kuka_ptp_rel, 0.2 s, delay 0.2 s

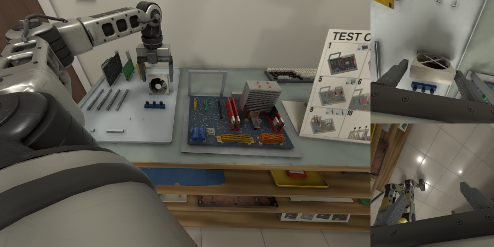R joints 150 -11 115 95 32 82 115, 334 -439 272, 0 0 -100, 0 -100 0, 110. L joints 97 81 -93 80 -90 95 43, 403 538 73, 0 0 -100, 70 -71 0, 96. Torso joints 357. Base. Head 46 45. Camera 96 59 373, 49 51 -70, 72 -69 0

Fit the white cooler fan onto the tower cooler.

L: GRIP(73.7)
